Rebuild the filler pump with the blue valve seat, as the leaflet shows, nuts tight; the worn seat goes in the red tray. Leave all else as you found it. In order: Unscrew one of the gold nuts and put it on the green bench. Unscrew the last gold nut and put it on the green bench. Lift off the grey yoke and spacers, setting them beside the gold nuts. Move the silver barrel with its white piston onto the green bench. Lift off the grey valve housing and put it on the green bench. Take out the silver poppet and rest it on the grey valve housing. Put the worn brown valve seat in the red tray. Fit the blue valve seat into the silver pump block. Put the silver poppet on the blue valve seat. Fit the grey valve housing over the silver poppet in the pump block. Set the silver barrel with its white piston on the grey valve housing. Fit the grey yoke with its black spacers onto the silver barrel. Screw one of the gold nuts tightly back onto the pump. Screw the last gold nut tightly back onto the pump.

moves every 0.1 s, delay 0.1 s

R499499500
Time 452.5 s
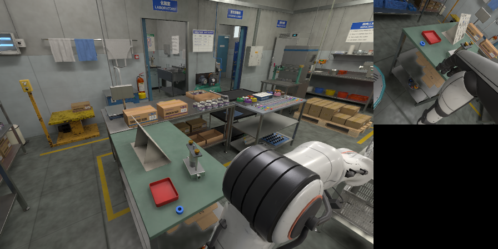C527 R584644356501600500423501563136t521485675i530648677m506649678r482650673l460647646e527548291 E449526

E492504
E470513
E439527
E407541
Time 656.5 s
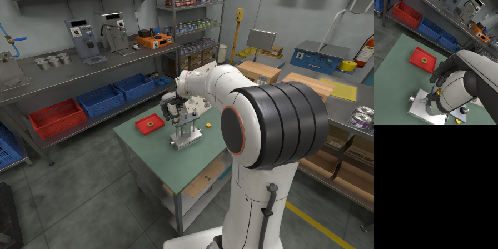C543 R484638408500600501447500585031t523541676i534592678m509596678r486557594l469555584e526538287 E487542

R531501513m499494499
R523501517m499489498
R513501517i498492499
R496500511i499491498m500499499
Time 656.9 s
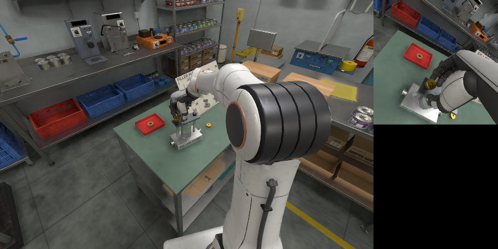C543 R492638412500600500447500585034t522540676i535599679m509593678r486557594l469555584e527539291 E487542

R481499503i500497499m500502500
R473499493i500501500
R473499485
R479500481t505506500
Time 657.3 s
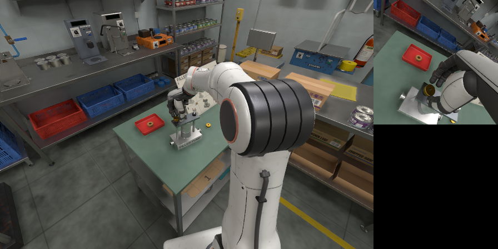C543 R487639415500600500447501585036t517535677i534591677m509592678r486557594l469555584e525540293 E487542

R491500481t504509499
R508499487t501503500
R521498495t499500500
R528499505t499499500
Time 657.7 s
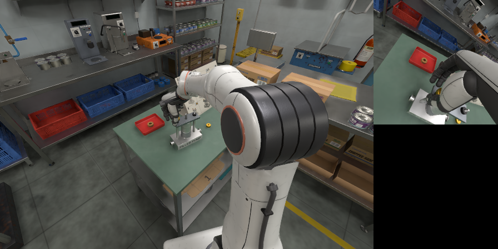C543 R483639408500600501447500585030t522542677i533592678m509593678r486557594l469555584e526538288 E487542

R531500513m500493498
R523501517m500489497
R513501517i498492499
R495500511i499491498m500499500
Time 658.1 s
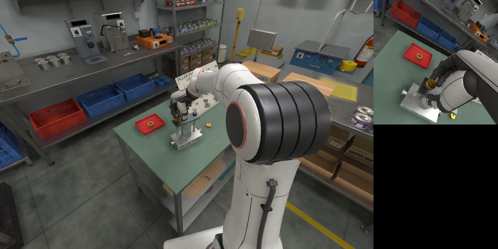C543 R492638413500600500447500585034t521541677i535599679m509592678r486557594l469555584e527539291 E487542

R481499503m500502500
R473500493i501500500m500502501
R473499485t501500500i500502501
R479499481t506505500
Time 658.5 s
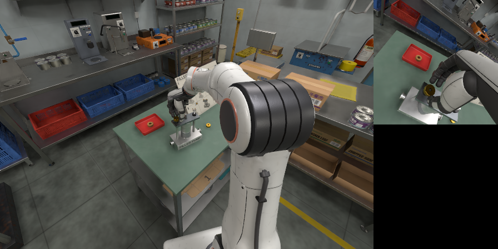C543 R487639415500600500447501585035t516536677i534591677m509592677r486557594l469555584e525540293 E487542

R491499481t506508499
R508499486t502503500
R521499495t500501500
R528499506t499499500
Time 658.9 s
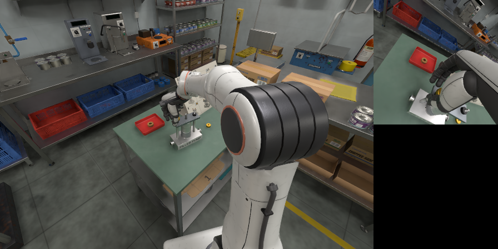C543 R483639408501600501447500585031t523541677i534593678m509593678r486557594l469555584e526538288 E487542

R531501513t499499500m499494498
R523501517m499489497
R514501517i498492498m499493498
R506500511i499491498m500499500
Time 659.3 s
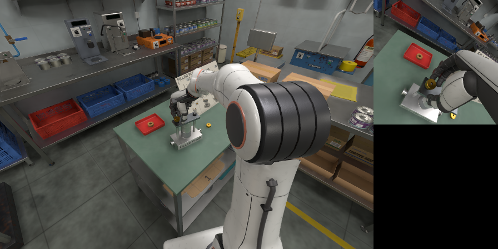C543 R492639413500600500447500585035t522540677i535599680m509593678r486557594l469555584e527539291 E487542

Ri500497499m500502500
Ri500501500
R500499499
R499499499
